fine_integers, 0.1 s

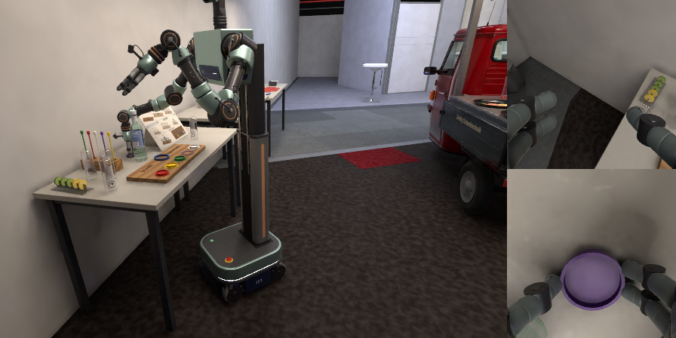R 481 -485 818, 0 0 -100, -30 -96 0, 54, tips 0 -36 146, 12 35 147, -12 35 147. L 581 259 1297, 75 -17 -64, -23 -97 0, 65, tips 0 42 146, 12 -40 147, -12 -41 147. Base. Camera 786 1446 1430, -49 -79 -38, -84 54 -2
48119,-48499,81785,31028,-4705,-36,5411,0,-3591,14568,1151,3538,14677,-1151,3522,14679,58083,25897,129706,27436,-3177,12861,6522,0,4172,14557,1152,-4030,14676,-1151,-4092,14654,0,0,0

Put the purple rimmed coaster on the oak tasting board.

48128,-48548,82308,31028,-4705,-40,3815,0,-2387,14318,1151,2637,14526,-1152,2571,14527,58075,25897,129712,27430,-3175,12862,6546,0,4198,14558,1152,-4010,14682,-1151,-4164,14648,-2,3,4
